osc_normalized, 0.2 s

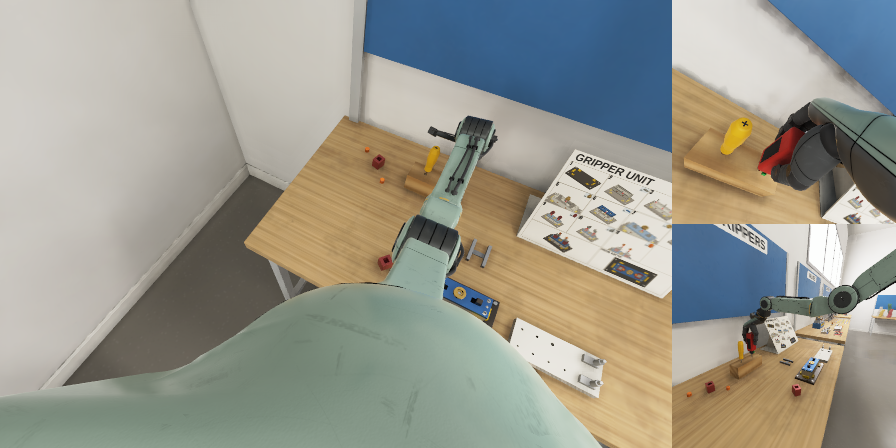R 834 -192 173, 1 -1 -100, 92 -39 2, 35, tips 16 26 148, 32 79 150, 9 82 150, -13 52 67. Base. Camera 96 16 942, 49 12 -86, 24 -97 0

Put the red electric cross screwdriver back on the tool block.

[0.001, -0.001, -0.003, 0.000, 0.000, 0.000, 0.64, -0.017, -0.119, 0.048, 0.008, 0.056, 0.028, 0.008, 0.057, 0.029, 0.000, 0.000, 0.000, 0.000, 0.000, 0.000]
